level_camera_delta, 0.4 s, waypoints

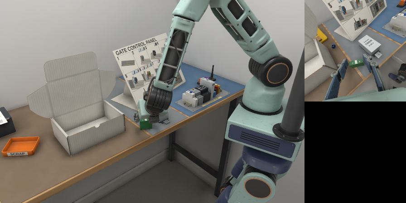R -26 560 864, -17 71 69, 97 0 24, 58. Base. Camera 617, 0 49 87, 100 0 0

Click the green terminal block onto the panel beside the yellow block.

R500506504500500500500 B500500500
